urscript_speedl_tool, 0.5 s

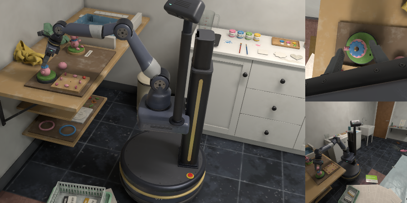R -556 966 1728, -47 88 -7, -14 0 99, 59. Base. Camera 1095, 3 57 82, 100 -5 0

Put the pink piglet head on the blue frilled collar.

speedl(in_tool([-0.049, 0.097, -0.082, 0.30, 0.11, -0.47]), a=5)
rq_move(100)
set_base([0.000, 0.000, 0.000])
